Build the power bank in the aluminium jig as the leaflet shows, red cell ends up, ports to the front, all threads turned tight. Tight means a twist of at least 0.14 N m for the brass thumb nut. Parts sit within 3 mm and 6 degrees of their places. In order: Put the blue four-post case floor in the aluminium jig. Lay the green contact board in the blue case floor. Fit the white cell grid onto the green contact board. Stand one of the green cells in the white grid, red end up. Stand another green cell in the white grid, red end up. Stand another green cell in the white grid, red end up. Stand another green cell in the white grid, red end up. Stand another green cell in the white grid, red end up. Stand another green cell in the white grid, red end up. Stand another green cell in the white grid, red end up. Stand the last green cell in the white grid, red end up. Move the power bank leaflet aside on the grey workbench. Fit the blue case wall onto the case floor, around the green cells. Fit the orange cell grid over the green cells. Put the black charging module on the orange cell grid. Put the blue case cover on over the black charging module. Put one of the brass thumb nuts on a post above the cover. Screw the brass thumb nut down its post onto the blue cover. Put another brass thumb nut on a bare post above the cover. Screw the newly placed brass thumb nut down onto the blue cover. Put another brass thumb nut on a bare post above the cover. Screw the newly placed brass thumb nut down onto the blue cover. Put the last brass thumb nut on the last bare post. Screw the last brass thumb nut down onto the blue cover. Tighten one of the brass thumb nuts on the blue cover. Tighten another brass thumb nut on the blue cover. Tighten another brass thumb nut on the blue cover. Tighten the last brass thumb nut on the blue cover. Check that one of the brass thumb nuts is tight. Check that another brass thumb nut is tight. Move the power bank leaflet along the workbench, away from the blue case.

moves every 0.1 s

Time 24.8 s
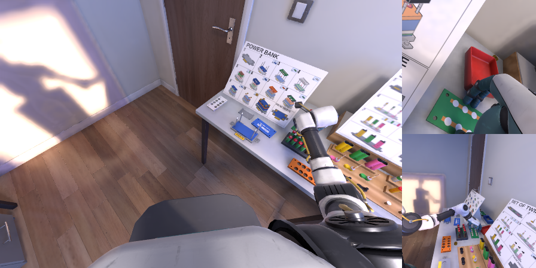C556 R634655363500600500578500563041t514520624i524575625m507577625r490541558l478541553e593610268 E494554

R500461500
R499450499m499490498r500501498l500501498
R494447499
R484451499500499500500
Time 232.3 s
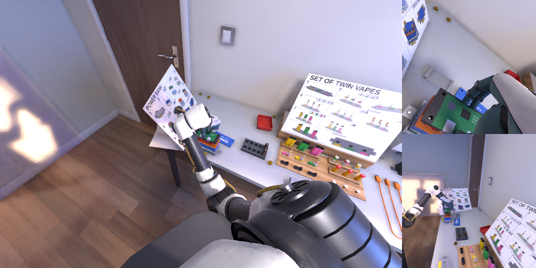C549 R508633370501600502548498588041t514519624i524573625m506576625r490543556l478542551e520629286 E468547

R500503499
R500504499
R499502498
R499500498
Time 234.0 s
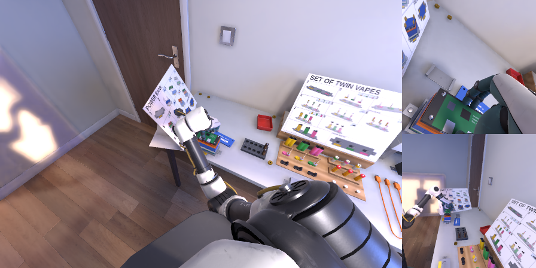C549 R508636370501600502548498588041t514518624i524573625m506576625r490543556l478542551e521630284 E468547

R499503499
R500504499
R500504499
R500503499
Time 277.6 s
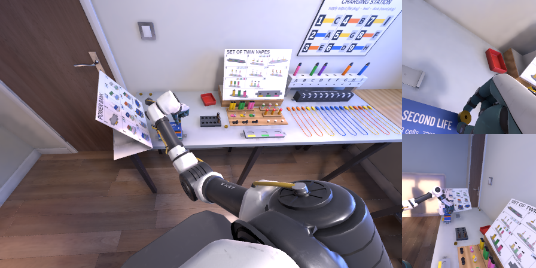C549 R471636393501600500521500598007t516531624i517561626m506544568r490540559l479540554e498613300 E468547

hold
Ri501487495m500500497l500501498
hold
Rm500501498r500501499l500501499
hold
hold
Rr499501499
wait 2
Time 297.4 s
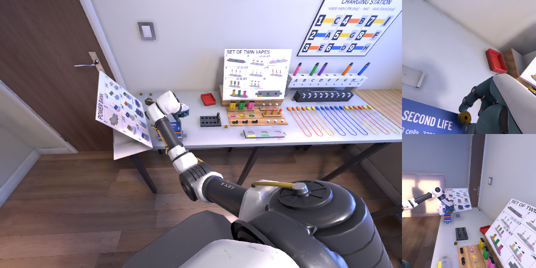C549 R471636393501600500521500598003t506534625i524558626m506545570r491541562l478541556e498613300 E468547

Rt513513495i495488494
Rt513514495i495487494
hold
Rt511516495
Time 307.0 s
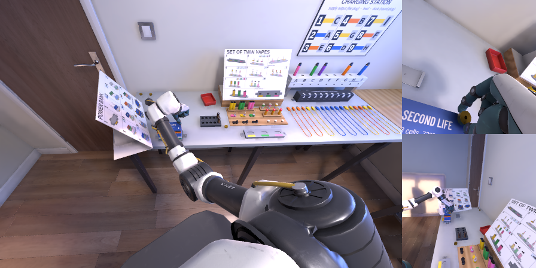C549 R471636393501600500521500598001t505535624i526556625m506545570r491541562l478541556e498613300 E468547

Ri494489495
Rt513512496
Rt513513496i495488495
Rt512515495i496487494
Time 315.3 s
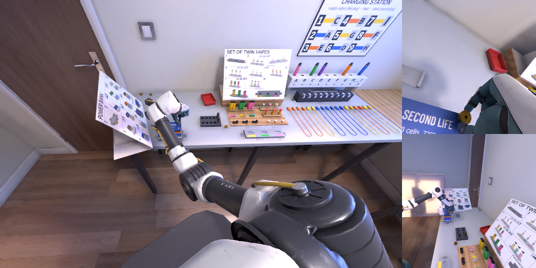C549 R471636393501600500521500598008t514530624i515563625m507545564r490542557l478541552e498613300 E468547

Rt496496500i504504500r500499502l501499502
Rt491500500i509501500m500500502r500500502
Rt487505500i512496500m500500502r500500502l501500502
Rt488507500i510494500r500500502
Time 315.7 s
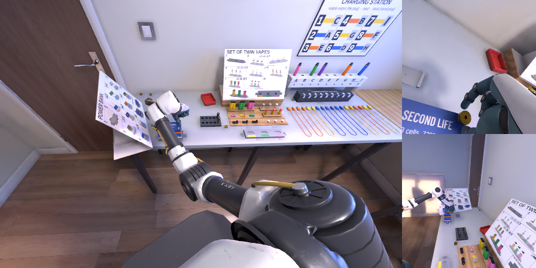C549 R471636393501600500521500598009t504530624i526563625m507545567r490541560l478541555e498613300 E468547

Rt496508500i504492500m500500502
Rt505511499i497489498l500500501
Rt512514498i493485496r500500501
Rt513509499i494489496
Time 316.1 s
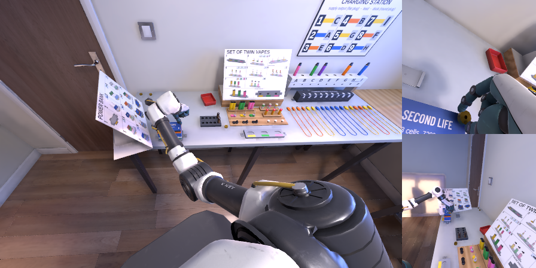C549 R471636393501600500521500598000t503537624i527556625m507545568r490541561l478541556e498613300 E468547

Rt513508499m500500501
Ri495490496
Rt512510497i495490495l501500501
Rt513512496i495489495
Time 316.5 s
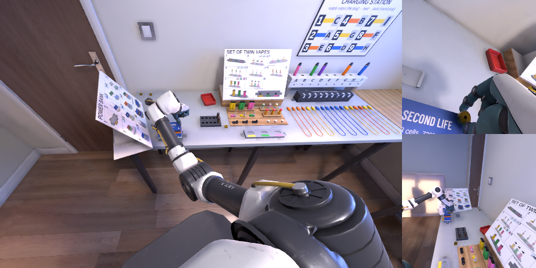C549 R471636393501600500521500598003t506534625i523559625m507545569r490541562l478540556e498613300 E468547

Ri495488494r500500501
Rt512514495i496487495
Ri496486495
Rt510517494i499486495
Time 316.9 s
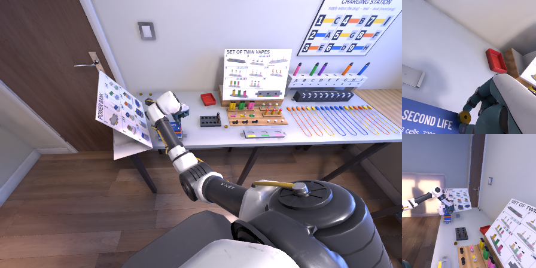C549 R471636393501600500521500598007t513531625i516561625m507545569r490541562l479540557e498613300 E468547

Rt504500500i498501500
Rt503498500i500503500
Rt502496500i499505500
Rt499497499i501504499
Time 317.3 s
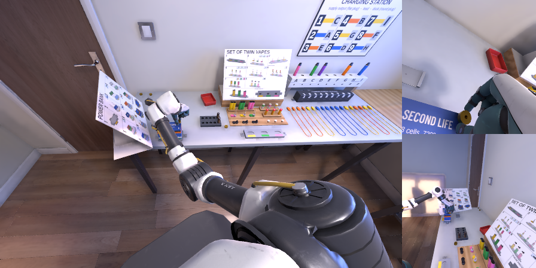C549 R471636393501600500521500598011t516529625i515564625m507545569r490541562l479540557e498613300 E468547

Rt492499499i506501499
Rt487503500i512497500
Rt486507500i513494500
Rt492508500i508493500
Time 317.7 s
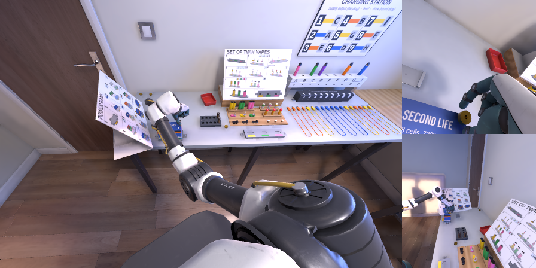C549 R471636393501600500521500598007t502531625i528562625m507545569r490541562l479540557e498613300 E468547

Rt501511499i500490498
Rt509513499i494486497
Rt512514498i493485496
Rt513509499i494490497
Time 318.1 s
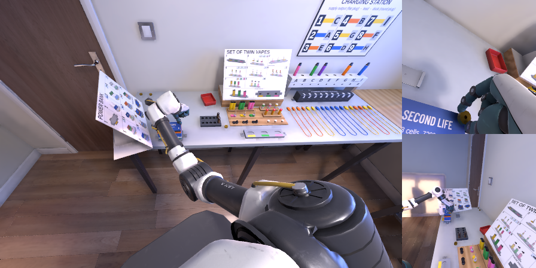C549 R471636393501600500521500598000t503537625i527556625m507545569r490541562l479540557e498613300 E468547

R500499499t513509498
Ri494490495
Rt513511496
Rt513513495i495489494
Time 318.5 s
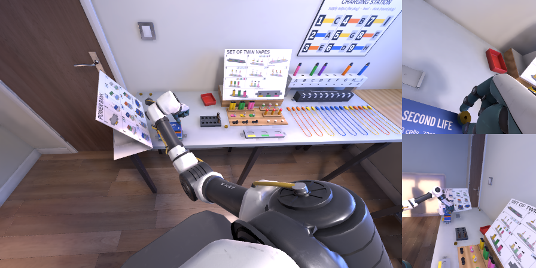C549 R471636393500600500521500598004t507533625i523559625m507545569r490541562l479540557e498613300 E468547

Rt513514495i496488494
Ri496487495
Rt511517495
hold
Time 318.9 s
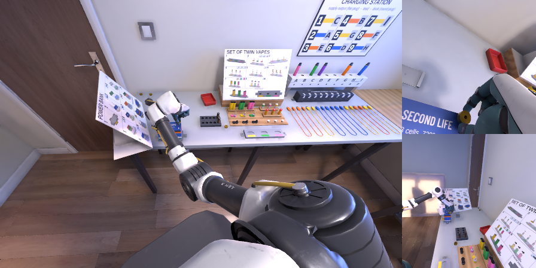C549 R471636393501600500521500598007t514531625i517561625m507545569r490541562l479540557e498613300 E468547

Rt503499500i498502500
Rt502496500i498505500
Rt500496499
Rt495498499i504503499
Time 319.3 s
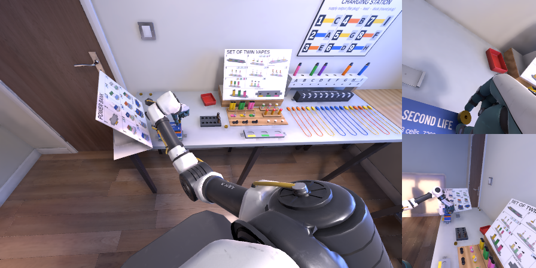C549 R471636393501600500521500598013t516528625i515565625m507545569r490541562l479540557e498613300 E468547

Rt489502500i510499500
Rt486506500i513495500
Rt489508500i510493500
Rt497509500i503491499
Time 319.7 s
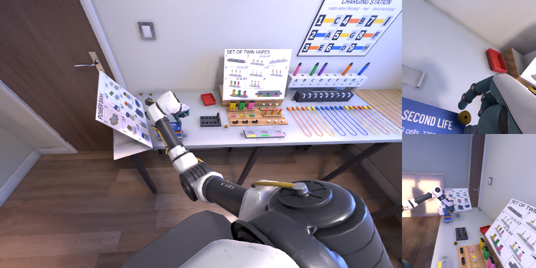C549 R471636393501600500521500598006t502532625i528561625m507545569r490541562l479540557e498613300 E468547

Rt506512499i496488497
Rt512514498i493486496
Rt513509499i494490497
Rt513509498i495490496
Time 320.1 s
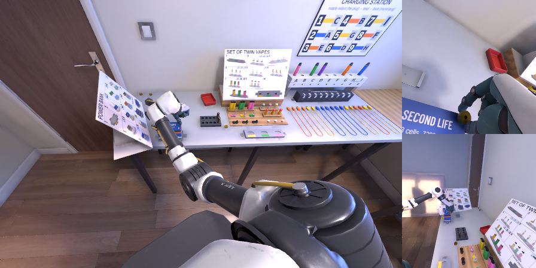C549 R471636393501600500521500598000t504536625i526557625m507545569r490541562l479540557e498613300 E468547

Rt513509498
Rt513511497i495489495
Rt513512496
Rt513513495i495488494
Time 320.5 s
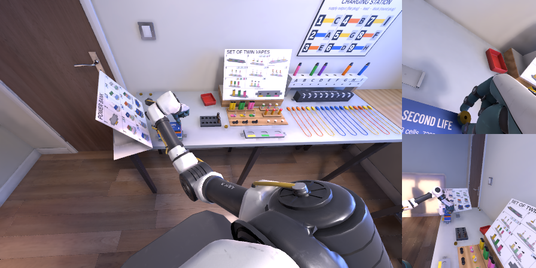C549 R471636393501600500521500598004t508533625i522559625m507545569r490541562l479540557e498613300 E468547

Rt513515494i496487494
Ri496487494
Ri498486495
Rt503500500i497501500
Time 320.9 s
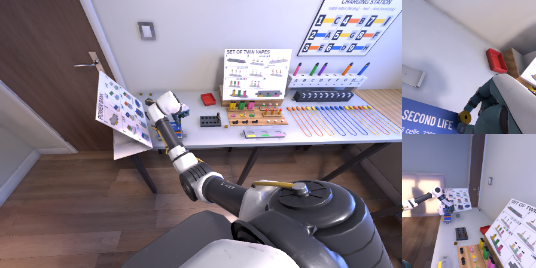C549 R471636393501600500521500598007t515531625i516561625m507545569r490541562l479540557e498613300 E468547

Rt502498500i499504500
Rt501496500i500505500
Rt497498500i502504500
Rt491500500i508501500
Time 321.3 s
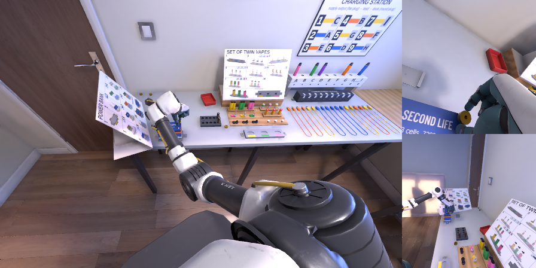C549 R471636393501600500521500598013t514527625i517566625m507545569r490541562l479540557e498613300 E468547

Rt486504500i512496500
Rt487507500i512493500
Rt494508499i506492499
Rt503511499i498490498
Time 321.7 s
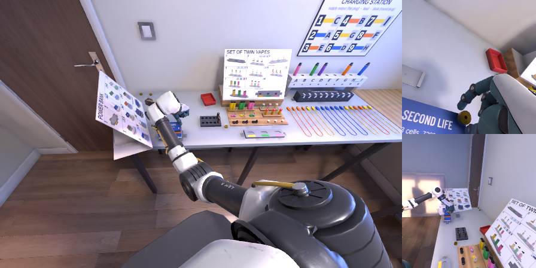C549 R471636393501600500521500598004t500533625i529560625m507545569r490541562l479540557e498613300 E468547

Rt511514498i494486496
Rt512514498i493486496
Rt513509499i495490497
Rt513509498i495490496
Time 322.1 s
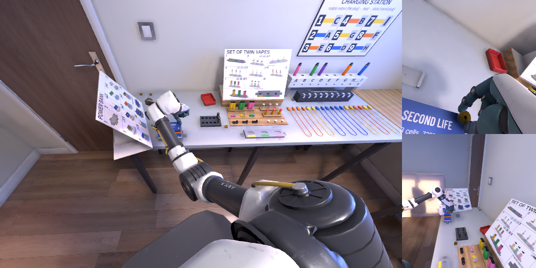C549 R471636393501600500521500598000t504536625i526557625m507545569r490541562l479540557e498613300 E468547

Rt513510497i495490495
Rt513512496i494489494
Rt513513495
Ri496488494
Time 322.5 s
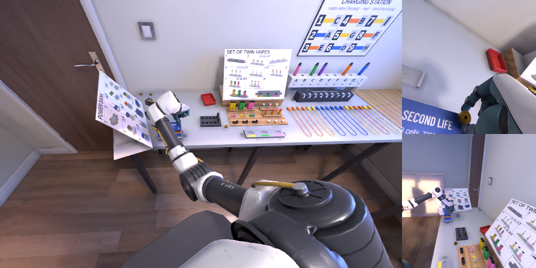C549 R471636393501600500521500598005t508532625i521559625m507545569r490541562l479540557e498613300 E468547

Rt512516495i497487495
hold
hold
Rt504499499i499503500
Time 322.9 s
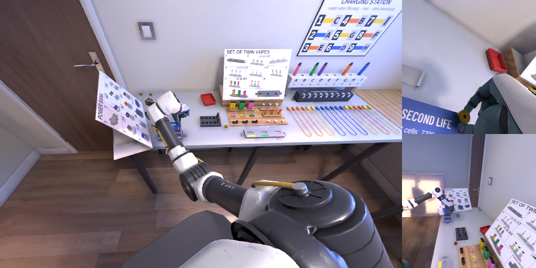C549 R472636393501600500521500598007t515531625i516561625m507545569r490541562l479540557e498613300 E468547

Rt502496499i499505500
Rt500496500i500505500
R499498499t494499500i505502500
Rt488503500i511498500
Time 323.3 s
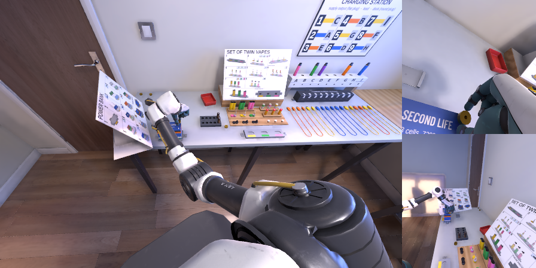C549 R471636393501600500521500598013t512527625i518566625m507545569r490541562l479540557e498613300 E468547

Rt486507500i513494500
Rt491508500i509493500
Rt499510500i501491499
Rt508513499i495487497
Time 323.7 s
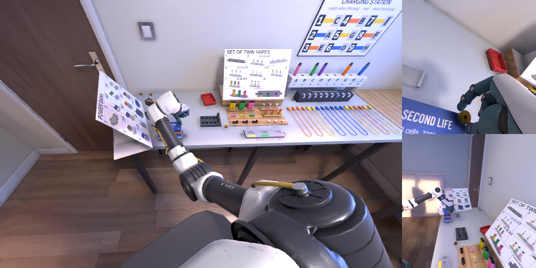C549 R471636393501600500521500598000t502536625i528558625m507545569r490541562l479540557e498613300 E468547

Rt512514497i493485495
Rt513509499i494489496
Rt513508499
Rt513508498i494489495
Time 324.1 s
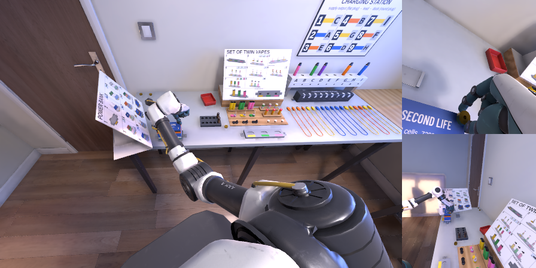C549 R471636393501600500521500598000t505536625i525558626m507545569r490541562l479540557e498613300 E468547

Rt513510497
Rt513511496i495488494
Rt513513495i496487494
Ri496487494
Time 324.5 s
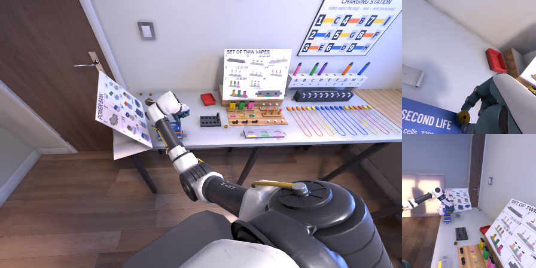C549 R472636393501600500521500598004t509533624i520560625m507545569r490541562l479540557e498613300 E468547

Rt512515495
Ri499486495
Rt505498500i498503500
Rt505495500i499506501
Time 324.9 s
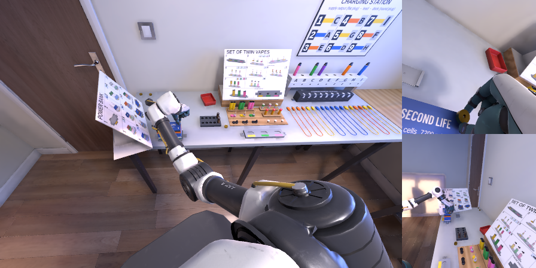C549 R472636393501600500521500598006t512532625i516561625m507545569r490541562l479540557e498613300 E468547

Rt503495500i499506500
Rt498497500i503503500
Rt491501500i509499500
Rt487505500i513495500
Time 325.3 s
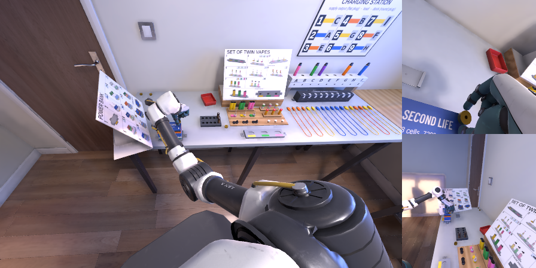C549 R471636393501600500521500598012t509528625i521565625m507545569r490541562l479540557e498613300 E468547

Rt488507500i512493500
Rt495509500i504492499
Rt505512499i497489498
Rt512515498i493486496
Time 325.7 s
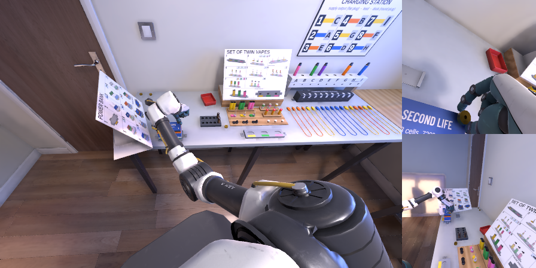C549 R471636393501600500521500598000t502536625i528557625m507545569r490541562l479540557e498613300 E468547

Rt514509499i494489496
Rt513508499
Rt513508498i495489495
Rt512510497i494488495
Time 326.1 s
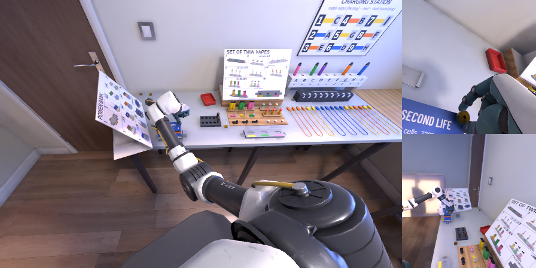C549 R472636393501600500521500598001t506535625i525558625m507545569r490541562l479540557e498613300 E468547

Rt512511496
Rt513513495i495488494
Ri496487494
Rt512515495
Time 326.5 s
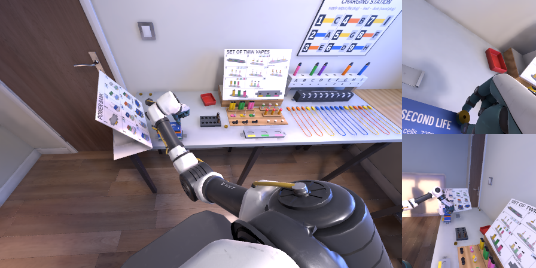C549 R472636393501600500521500598004t510533624i518560625m507545569r490541562l479540557e498613300 E468547

Ri499486495
Rt505499500i498502500
Rt505496500i499504500
Rt505495500i499506500
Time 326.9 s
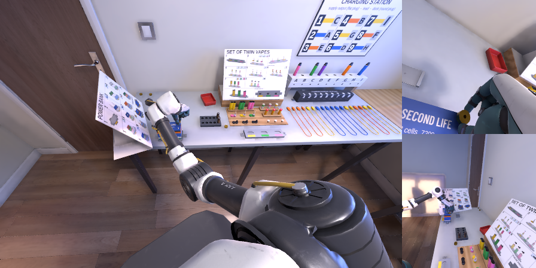C549 R471636393501600500521500598010t514529625i515563625m507545569r490541562l479540557e498613300 E468547

Rt501497500i501504500
Rt493500500i506501500
Rt487503500i511497500
Rt486507500i513494500
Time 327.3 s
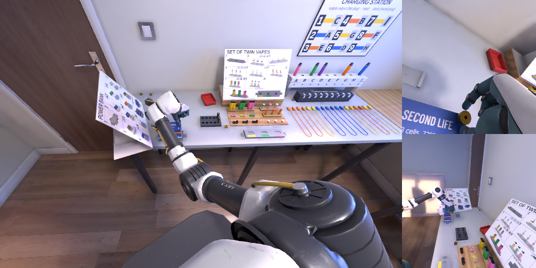C549 R471636393501600500521500598011t506529625i524564625m507545569r490541562l479540557e498613300 E468547

Rt492508500i508493500
Rt501511499i500490498
Rt510514498i494486496
Rt512514497i493485495
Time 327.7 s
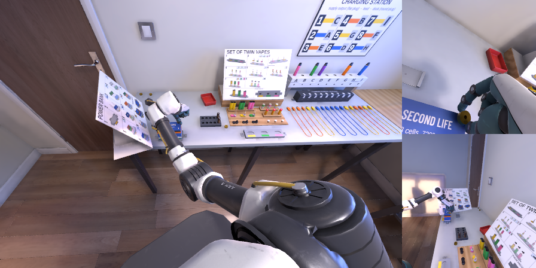C549 R471636393501600500521500598000t502537624i528557625m507545569r490541562l479540557e498613300 E468547

Rt513508499i494489497
Rt513508499
Rt513509498i494489495
Rt513511497
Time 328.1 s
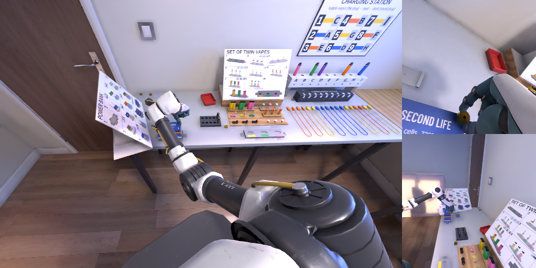C549 R471636393501600500521500598001t505535625i524558626m507545569r490541562l479540557e498613300 E468547

Rt513512496i495488494
Rt513513495i496487494
hold
Rt511515495i498486495
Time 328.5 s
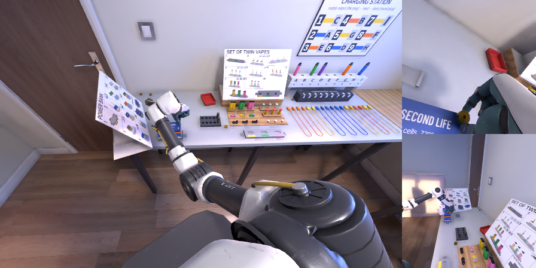C549 R472636393501600500521500598005t510533625i518560625m507545569r490541562l479540557e498613300 E468547

Rt510516495
Rt505498500i498503500
Rt504495500i499506500
Rt503495500
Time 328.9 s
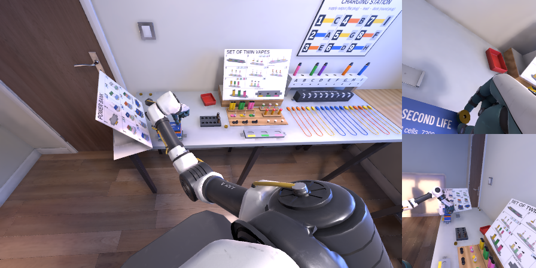C549 R471636393501600500521500598011t514529625i515564625m507545569r490541562l479540557e498613300 E468547

Rt497498500i504503500
Rt490502500i510499500
Rt486506500i513495500
Rt489508500i510493500
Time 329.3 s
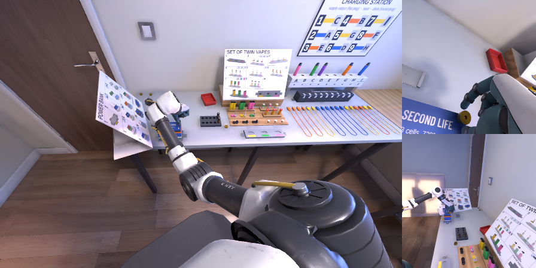C549 R471636393501600500521500598008t503531625i527563625m507545569r490541562l479540557e498613300 E468547

Rt497509499i503491499
Rt506512498i496488497
Rt512514497i493486495
Rt513508499i494489496
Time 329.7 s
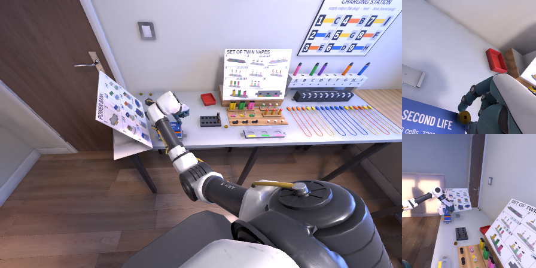C549 R471636393501600500521500598000t503538624i527557625m507545569r490541562l479540557e498613300 E468547

Rt513508499
hold
Rt512510497i495489495
Rt513511496i495488494
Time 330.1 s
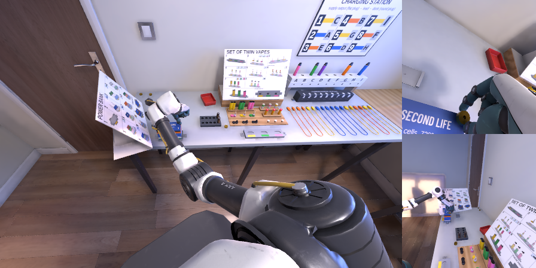C549 R472636393501600500521500598001t506535624i524559625m507545569r490541562l479540557e498613300 E468547

Ri494488495
Rt513513495
Rt512514495i497487495
Rt511515495
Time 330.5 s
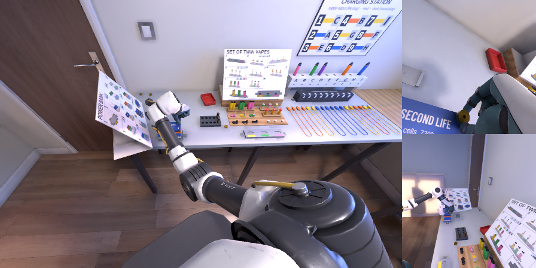C549 R472636393501600500521500598005t511533624i517560625m507545569r490541562l479540557e498613300 E468547

Rt505498500i498502500
Rt504496500i498505500
Rt504495500i499506500
Rt500497500i502504500
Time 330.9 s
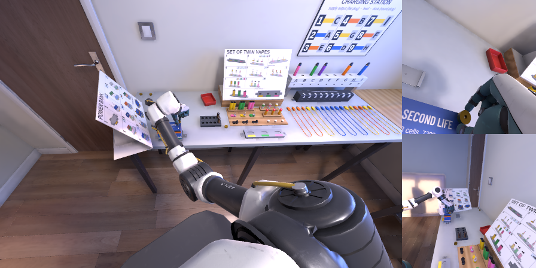C549 R471636393501600500521500598012t515528624i515565625m507545569r490541562l479540557e498613300 E468547

Rt492500500i508500500
Rt486504500i512496500
Rt486507500i512493500
Rt494508500i506492500
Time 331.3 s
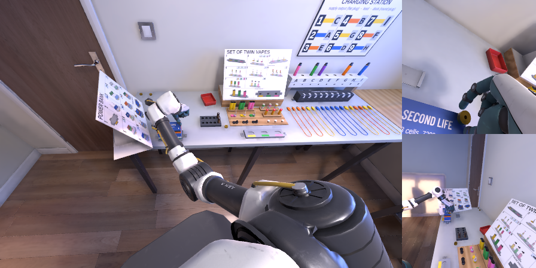C549 R471636393501600500521500598008t502530625i527563625m507545569r490541562l479540557e498613300 E468547

Rt504511499i499490498
Rt511514498i494486496
Rt512514498i493486495
Rt513508499i494489496
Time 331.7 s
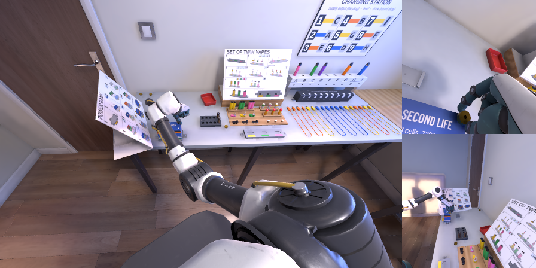C549 R471636393501600500521500598000t503537624i527557625m507545569r490541562l479540557e498613300 E468547

Rt513509498
Ri494489495
Rt513511497
Rt513512496i495488494
